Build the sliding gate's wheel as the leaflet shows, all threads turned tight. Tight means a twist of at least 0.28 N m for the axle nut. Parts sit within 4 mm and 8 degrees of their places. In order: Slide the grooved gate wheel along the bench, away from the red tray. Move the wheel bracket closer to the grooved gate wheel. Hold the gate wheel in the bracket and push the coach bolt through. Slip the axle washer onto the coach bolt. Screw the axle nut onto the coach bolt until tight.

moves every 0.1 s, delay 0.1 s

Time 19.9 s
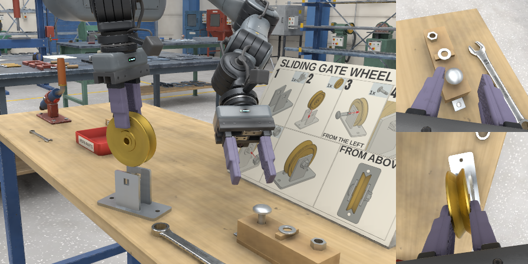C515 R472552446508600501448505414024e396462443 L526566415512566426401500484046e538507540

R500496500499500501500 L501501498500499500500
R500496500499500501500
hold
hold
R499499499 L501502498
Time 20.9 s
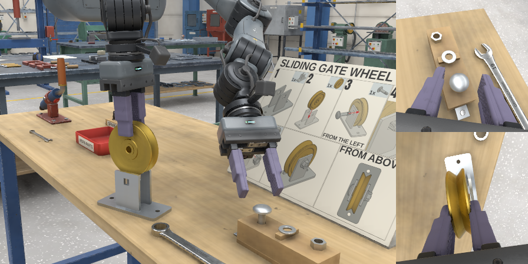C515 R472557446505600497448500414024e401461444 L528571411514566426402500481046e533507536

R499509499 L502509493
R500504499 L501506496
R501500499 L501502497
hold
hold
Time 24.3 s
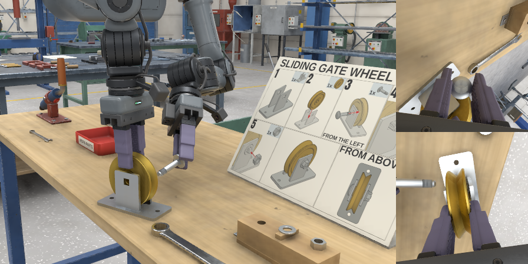C515 R472571447505600496448499414024e403469444 L494575458499570429539435435029e515549584

L482510513500483522500
L487506507500488515500
L493503503500493509500
L498501500500497504500
hold
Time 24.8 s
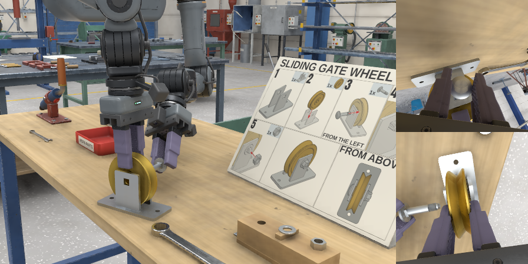C515 R472571446505600496448499414024e403469444 L485580465494568427576456452029e502553594

L500500499
hold
hold
hold
L500499499
R501496498
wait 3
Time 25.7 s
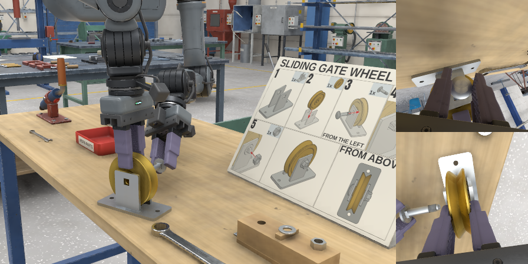C515 R472571446505600496448499414024e403469444 L485580465494568427577457453029e501553594

L499500497499500501500
R501495500501500499500 L498500495498501501500
L497500492498501501500
R500496499 L495500489498501501500
L493499487
L492499487
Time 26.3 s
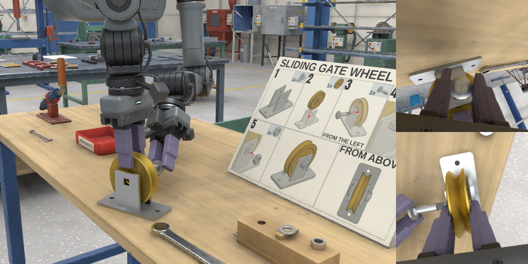C515 R472571446506600497448500414024e403469444 L483580462492566426577457453029e500553592

L492499486
L493499486
L493499487
L493499488
L495500490
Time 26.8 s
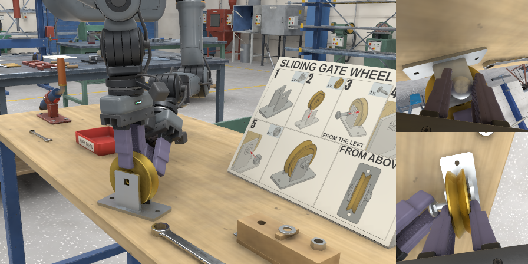C515 R472571446506600497448500414024e403469444 L479580455492566426577457453029e499552585

L497500493500500500510
hold
hold
hold
L500500499
hold
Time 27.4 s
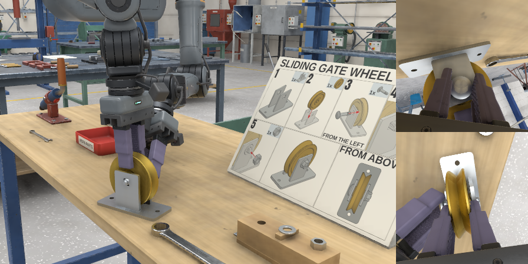C515 R472571446506600497448500414024e403469444 L477580452492566426577457452029e498551582

hold
hold
hold
L500499499
hold
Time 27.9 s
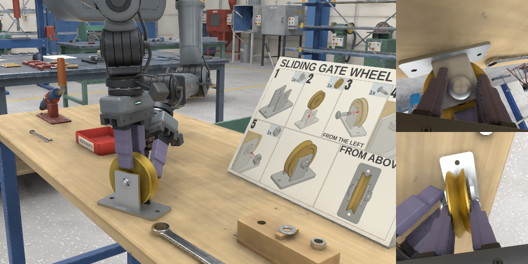C515 R472571446506600497448500414024e403469444 L477580452492566426577457453039e498551582

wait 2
L502500503
L505500506
L506500508500500499500
L505500507
hold
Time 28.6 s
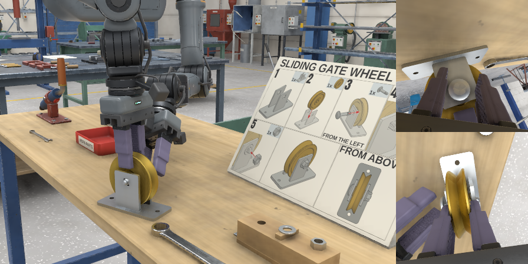C515 R472571446505600497448500414024e403469444 L479580455492566426576456453039e499552584

L501500500
L500499499500500500475
hold
hold
hold
hold
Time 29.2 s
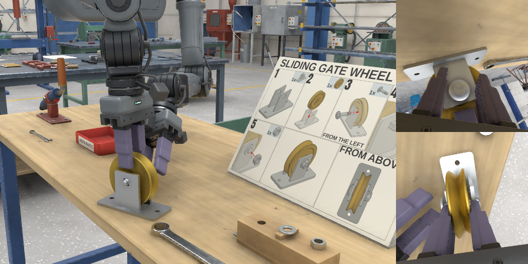C515 R472571446506600497448500414024e403469444 L479580456492567426576456452037e500552585

hold
hold
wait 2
L500500498
L499500496
L497500494
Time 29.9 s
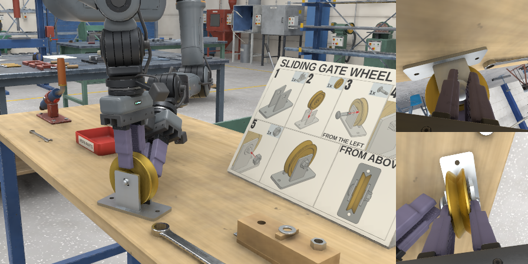C515 R472571446506600497448500414024e403469444 L479580455492567426576456453014e500552585

L496499493
L497499494
L498500496
L499500497
hold
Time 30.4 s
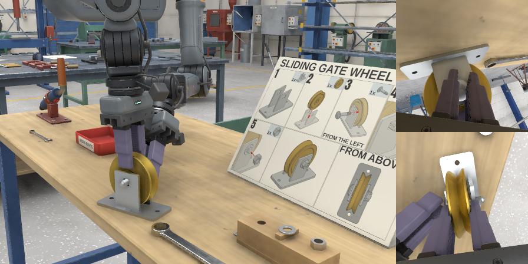C515 R472571446505600497448500414024e403469444 L478580453492567426576456453014e499551583

R501496499500500500500
hold
R501499499500500500516 L499498499
L501497505499501501500
L504495512498501501500
R500498500 L505494521498501501500
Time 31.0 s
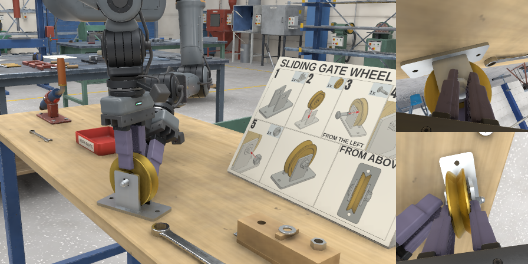C515 R472571446505600497448500414024e403469444 L478580454491566426576456452014e499552584

L502493526498501501540e500505529
L497493529498501501540
R498499500 L493492528497501502540
R499491499 L492491525497501502540
R498482499 L492491524497501502540
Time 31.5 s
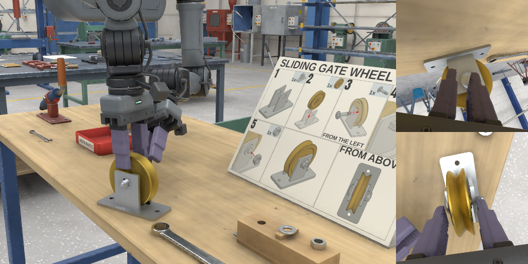C515 R472571446505600497448500414040e403468444 L478576468489562423576456453025e500554599

R488477496500499499500 L493493519497501501531
R476477492501497498496 L495496512498500501500
R464485487502495498500 L496498505
R457494486502495498500
R464499489501496498500
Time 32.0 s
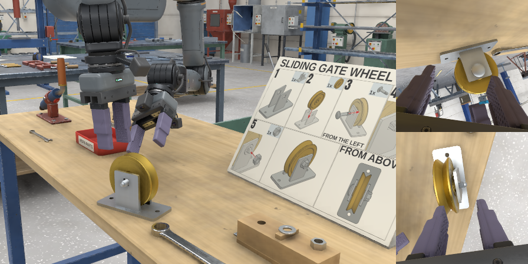C515 R462560442508600498452502412040e389463444 L474572477487559420577456454070e500553608

R476500493500497499500
R489500497
R497500498
R500500499500500500500
hold
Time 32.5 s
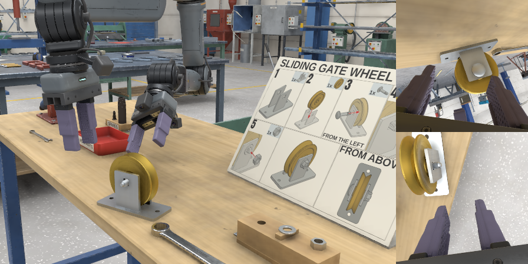C515 R451560439510600499456504410036e376464446 L474572477487559420577456454070e500553608

hold
B500499506
B500498516
B500497528
B500496539
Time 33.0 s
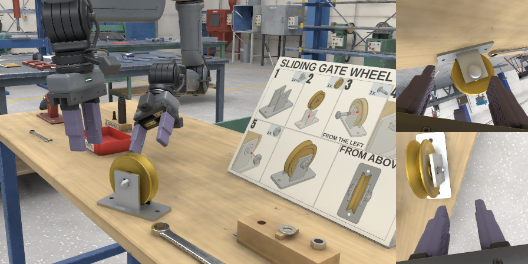C515 R455560439510600500459504409036e379464444 L477572477489559420578456457070e499553609

B500495548
B500494556
B500493564
B500493570
B500493574
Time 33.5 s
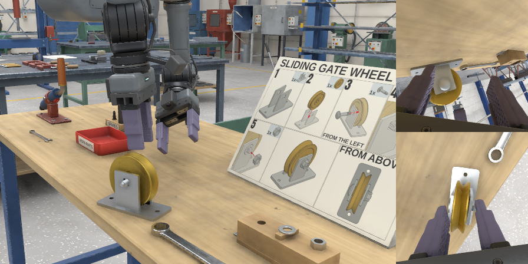C515 R480560443509600502479504402036e403464433 L494572485506559420586456474070e489553618

B500492576
B500492576
B500492575
B500492572
B500493568
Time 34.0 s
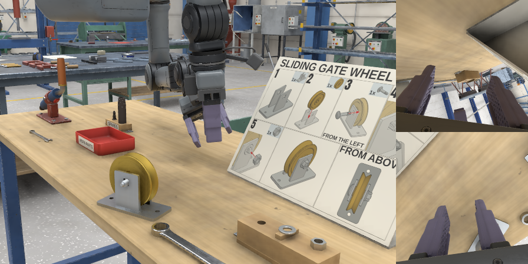C515 R513560458508600505508504400036e441464426 L513572502529559425590456500070e470553628

L500500500 B500494561
B500494553
B500495544
B500496535
B500498524
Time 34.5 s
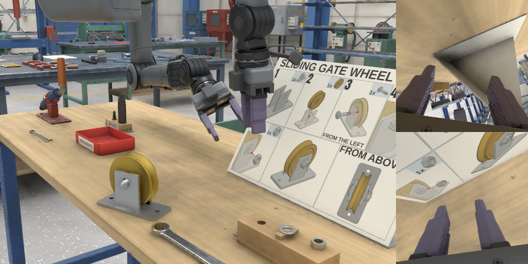C515 R533560473507600506529504404036e472464428 L524572517544559433588456519070e455553631

B500499512
hold
hold
R500500490500498500500 B500500500
R500501479500497501500
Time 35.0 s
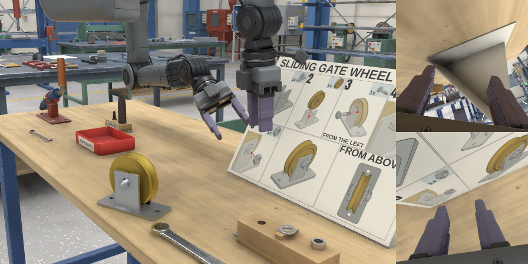C515 R536560476507600507533504406036e478464429 L526572520547559434587456522070e451553631

R499502465499495501500
R499502456499494501500
R499503450499494501500
R499504449498494501500
R499504449498494501500e489498495
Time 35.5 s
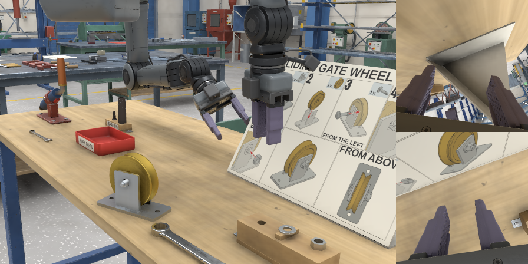C515 R536561453505600506542503409036e470464425 L526572520547559434587456522070e451553631

R499505450499495501500e493498497
R499506449499495501500
R499507449498495501500
R500508450498495501500
R500510451498494501500
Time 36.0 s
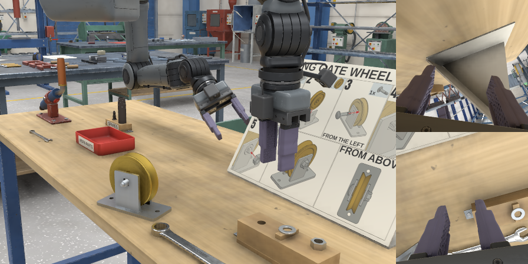C515 R536565425502600503551502414036e467465423 L526572520547559434587456522070e451553631

R499512451498494501500
R499514454498494501500
R499513465498495501500
R499509477498497500500
R499505488
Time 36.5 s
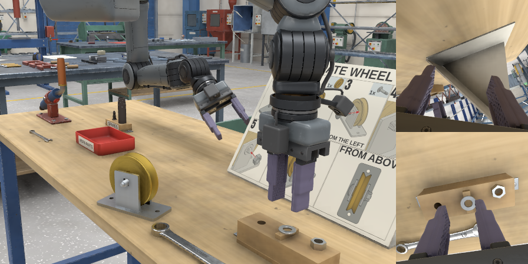C515 R536571402500600501560501420036e473469426 L526572520547559434587455522070e451553631

hold
R501500500
hold
hold
R500504500
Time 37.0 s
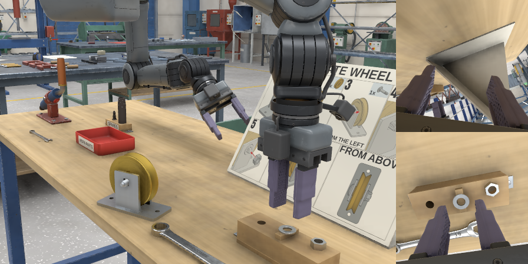C515 R536572400500600500560500420036e474470427 L526572520547559434587455522070e451553631

R500509501
R500514501500499501500
R500517501
R500515501
R500510500
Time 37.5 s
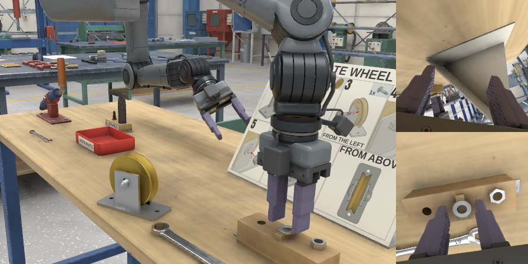C515 R536579400499600500561501420036e477473428 L526572520547559434587455522070e451553631

R501505500
hold
R500500500
R499500500500500500464
hold
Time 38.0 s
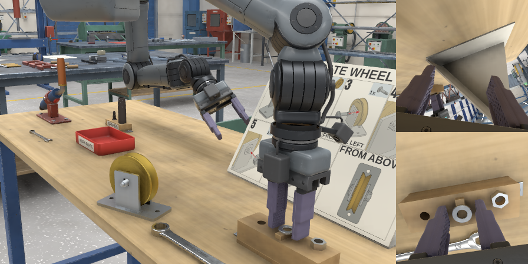C515 R536581400499600500561500420036e477474429 L526572520547559434587456522070e451553631

hold
hold
hold
hold
hold
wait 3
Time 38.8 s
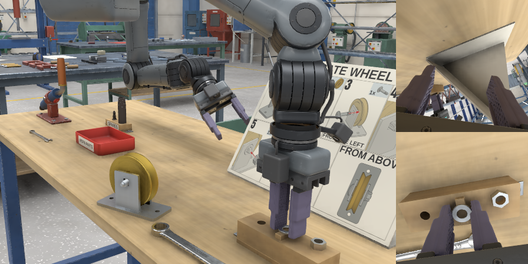C515 R536581400500600500561500420025e477474428 L526572520547559434587456522070e451553631

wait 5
R500501500
hold
hold
R499494501501501499500
R497488502503501499500
R492487504508501498500
R487489507515501496500
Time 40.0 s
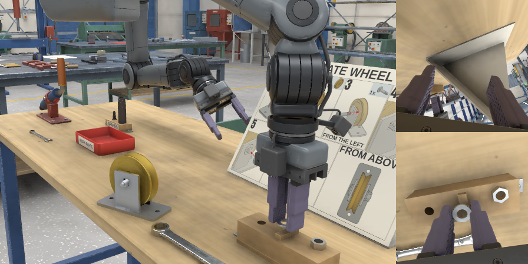C515 R535577401501600504560502420025e475473427 L526572520547559434587456522070e451553631

R478494511521502495500
R472497514524503494500
R465500516527504494500
R459501518528505493500
R456502518528505493500
